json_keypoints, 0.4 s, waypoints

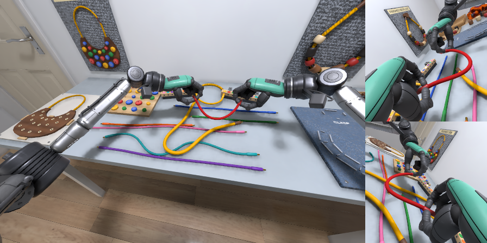R 617 -97 91, 8 52 -85, 37 78 51, 0, tips 17 39 105, 19 56 107, 7 45 62, -10 43 56, -22 42 51. L 625 50 92, 11 -52 -85, -39 76 -52, 0, tips 18 -41 105, 18 -58 107, 7 -45 63, -10 -43 56, -22 -42 51. Base. Head 10 27. Camera 217 16 379, 70 16 -69, 17 -98 -5
{"right": {"points": [607.7, -159.2, 193.2, 613.8, -105.0, 85.9, 621.1, -89.4, 96.0], "thumb": [17.5, 38.5, 104.8], "index": [18.6, 56.2, 107.4], "middle": [6.6, 45.1, 62.4], "ring": [-10.2, 43.1, 56.1], "little": [-21.9, 41.6, 50.6]}, "left": {"points": [611.7, 112.4, 193.4, 621.1, 57.9, 86.5, 628.8, 42.7, 96.8], "thumb": [17.8, -40.5, 105.1], "index": [18.4, -58.1, 107.3], "middle": [6.7, -45.2, 63.1], "ring": [-9.9, -42.8, 56.2], "little": [-21.8, -41.9, 50.7]}, "base": [0.0, 0.0, 0.000], "head": [0.178, 0.474]}

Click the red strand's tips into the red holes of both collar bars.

{"right": {"points": [628.5, -137.8, 189.5, 631.4, -77.6, 85.2, 635.6, -61.7, 96.5], "thumb": [21.1, 60.0, 89.8], "index": [23.8, 35.0, 91.4], "middle": [6.7, 44.3, 63.1], "ring": [-10.3, 43.3, 56.0], "little": [-21.5, 41.6, 50.5]}, "left": {"points": [626.1, 134.2, 190.3, 633.2, 73.5, 86.5, 638.8, 58.0, 97.8], "thumb": [21.9, -62.2, 89.2], "index": [23.3, -36.4, 91.4], "middle": [6.7, -45.2, 63.0], "ring": [-10.2, -42.5, 55.8], "little": [-21.4, -41.9, 50.5]}, "head": [0.179, 0.475]}
